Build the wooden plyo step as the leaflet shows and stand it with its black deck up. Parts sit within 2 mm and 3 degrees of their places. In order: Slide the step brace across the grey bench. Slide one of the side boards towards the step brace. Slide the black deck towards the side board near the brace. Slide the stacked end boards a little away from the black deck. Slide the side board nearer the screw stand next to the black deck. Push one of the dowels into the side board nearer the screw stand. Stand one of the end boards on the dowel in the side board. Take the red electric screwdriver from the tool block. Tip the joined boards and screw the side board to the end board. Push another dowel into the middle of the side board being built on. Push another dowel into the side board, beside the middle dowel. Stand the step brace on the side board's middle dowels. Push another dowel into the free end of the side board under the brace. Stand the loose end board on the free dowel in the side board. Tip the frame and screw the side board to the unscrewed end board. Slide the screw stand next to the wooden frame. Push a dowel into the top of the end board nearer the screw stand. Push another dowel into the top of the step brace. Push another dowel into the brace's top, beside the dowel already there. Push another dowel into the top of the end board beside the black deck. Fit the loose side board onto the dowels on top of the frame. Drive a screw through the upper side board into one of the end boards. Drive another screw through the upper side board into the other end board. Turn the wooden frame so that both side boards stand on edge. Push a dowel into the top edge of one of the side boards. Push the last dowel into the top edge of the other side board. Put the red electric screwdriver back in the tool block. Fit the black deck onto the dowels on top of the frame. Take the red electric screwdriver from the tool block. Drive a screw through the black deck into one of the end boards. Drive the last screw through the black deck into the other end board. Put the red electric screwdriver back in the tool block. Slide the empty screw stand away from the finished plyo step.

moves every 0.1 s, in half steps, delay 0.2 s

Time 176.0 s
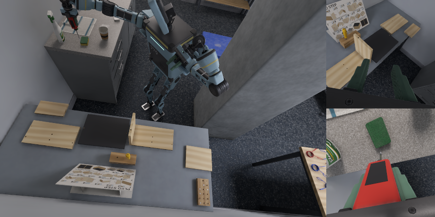C560 R343727564500600500600500492042e415692581 L534672421433564462451500587040e617683401

E629513
E605510
E571507
hold
hold
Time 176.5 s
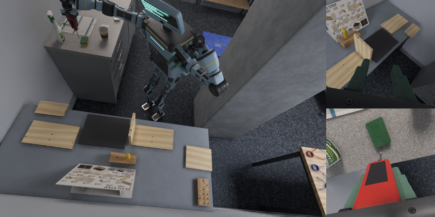C560 R343727564500600500600500492042e415692581 L534672421433564462451500587040e617683401

hold
hold
hold
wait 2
L475506496508504507504
L448514492520508516500
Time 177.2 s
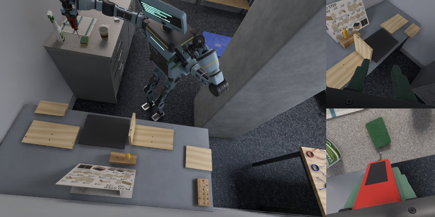C560 R343727564500600500600500492042e415692581 L534672421433564462451500587040e617683401

L423522485531510524500
L409526479535510531500
L403534473539510534500
L404538470541510537500
L409544470542510539500
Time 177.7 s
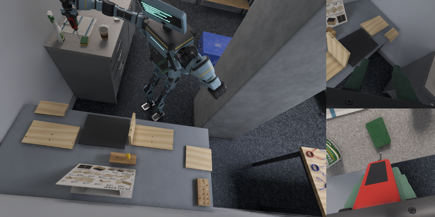C560 R343727564500600500600500492042e415692581 L516677418419556483461470587044e618689400

L415552469542510539500
L420558471541508537500
L423562476542508539500
L424564482540508540500
L426566486540506540500
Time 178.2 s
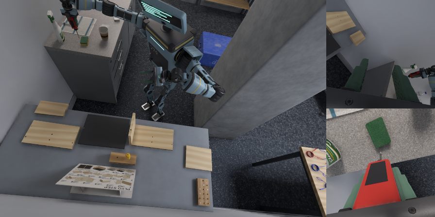C560 R343726564500600500600500492042e415692581 L492691410404527508486428568044e619697399

L432568484543502541500
L438570482543498541500
L449570478543492541500e425542475
L461572478544490540500
L475574479543486538500
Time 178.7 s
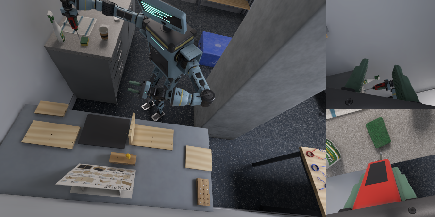C560 R343727564500600500600500492042e415692581 L471711405403480511522407530044e601708391

L485576481543484538500
L497580481543482538500
L505584484543482538500
L516586487543482538500e439586526
L524588489543480538500e444586535
